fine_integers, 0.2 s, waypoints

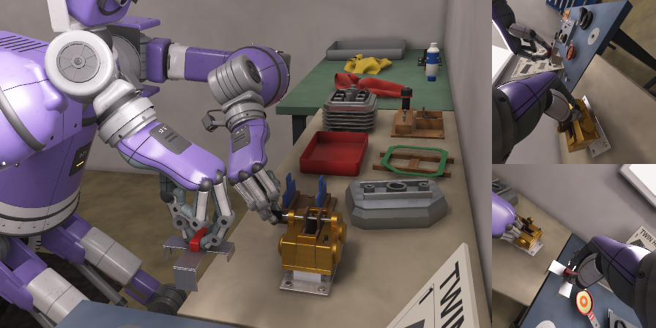R 454 -358 149, 0 0 -100, 100 -4 0, 7, tips 15 36 124, 24 58 125, 6 59 125, -10 43 56. L 496 -174 85, 50 -2 -87, 4 100 0, 1, tips 15 -36 125, 16 -60 126, 6 -43 74, -10 -40 66. Base. Camera 664 -815 431, -28 88 -37, 96 28 -7
45351,-35776,14874,-22683,-21730,5,726,1491,3600,12390,2356,5797,12506,630,5855,12547,-994,4309,5569,49611,-17397,8512,498,26156,-128,130,1529,-3555,12506,1561,-6029,12584,623,-4341,7434,-994,-4020,6588,0,0,0

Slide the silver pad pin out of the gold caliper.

45355,-35780,14891,-22684,-21730,2,0,1544,5055,11898,2267,5191,12302,566,5069,12170,-990,4227,5638,49523,-17442,8501,499,26155,-129,0,1883,-6712,10902,2206,-2823,10932,622,-4341,7140,-994,-4020,6340,-9,1,0
